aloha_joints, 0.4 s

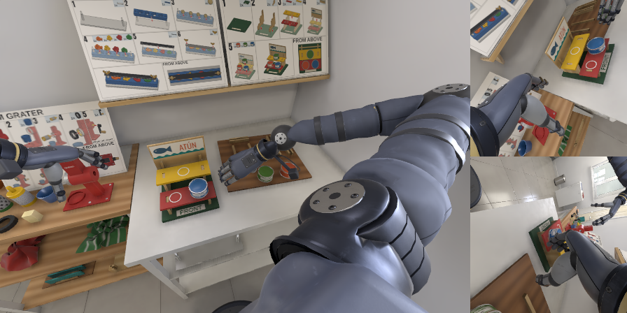R joints 43 102 -70 127 115 -24 -88, 390 -347 103, 48 -9 -87, 17 99 0, 71, tips 15 3 124, 21 90 126, 4 89 125, -13 90 121, -27 92 108. L joints 80 23 -68 78 88 -70 -18, 608 17 213, 0 0 -100, -37 93 0, 96, tips 15 12 123, 21 -106 124, 4 -106 125, -13 -107 122, -28 -104 102. Torso joints 737. Base. Head -45 44. Camera 108 -58 592, 51 -51 -70, -71 -71 0
[1.394, 0.407, -1.183, 1.354, 1.530, -1.225, -0.312, 1.00, 0.015, 0.012, 0.123, 0.021, -0.106, 0.124, 0.004, -0.106, 0.125, -0.013, -0.107, 0.122, -0.028, -0.104, 0.102, 0.750, 1.788, -1.215, 2.224, 2.014, -0.411, -1.534, 0.74, 0.015, 0.003, 0.124, 0.021, 0.090, 0.126, 0.004, 0.089, 0.125, -0.013, 0.090, 0.121, -0.027, 0.092, 0.108, 0.737, 0.000, 0.000, 0.000, -0.787, 0.769]

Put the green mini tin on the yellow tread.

[1.392, 0.407, -1.183, 1.352, 1.529, -1.222, -0.315, 1.00, 0.015, 0.012, 0.123, 0.021, -0.106, 0.124, 0.004, -0.106, 0.125, -0.013, -0.107, 0.122, -0.028, -0.104, 0.102, 1.011, 1.860, -1.537, 1.936, 2.474, -0.749, -2.206, 0.75, 0.014, 0.003, 0.124, 0.021, 0.090, 0.126, 0.004, 0.090, 0.125, -0.013, 0.090, 0.121, -0.027, 0.092, 0.108, 0.738, 0.000, 0.000, 0.000, -0.787, 0.769]
